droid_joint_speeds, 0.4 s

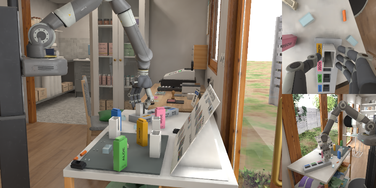R joints 9 48 7 105 -14 33 -121, 585 -16 103, -2 5 -100, -39 92 5, 48, tips 0 -36 176, 30 35 178, 0 34 178, -30 34 178. Torso joints 892. Base. Camera -69 -1455 438, 41 90 -17, 91 -41 1

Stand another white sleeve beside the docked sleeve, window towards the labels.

[0.03, -0.18, -0.03, 0.07, 0.06, 0.12, -0.09, 0.66, 0.000, -0.005, 0.000, 0.000, 0.005, 0.000, 0.000, 0.005, 0.000, 0.000, 0.005, 0.000, -0.002, 0.000, 0.000, 0.000]
